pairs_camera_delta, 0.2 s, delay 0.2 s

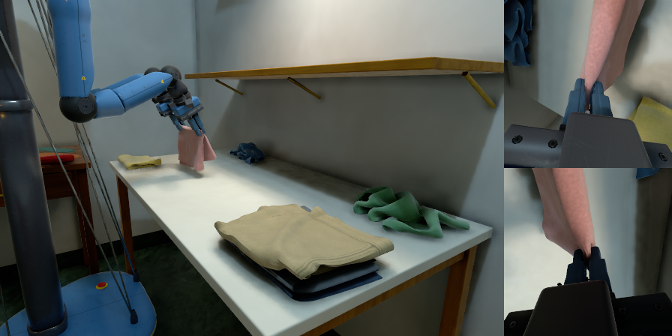R -195 -137 1222, 38 80 46, 74 -57 36, 9. L -301 -177 1379, 38 80 46, -74 56 -37, 10. Base. Camera 350, 0 -97 -25

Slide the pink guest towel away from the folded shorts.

R: position x=+9 y=-9 z=+39 rotation rx=+2.2 ry=+1.4 rz=-2.8 grip=-4 | L: position x=+10 y=-9 z=+40 rotation rx=+2.4 ry=+1.3 rz=-2.9 grip=-5 | base forward=+0 left=+0 turn_left=+0.0
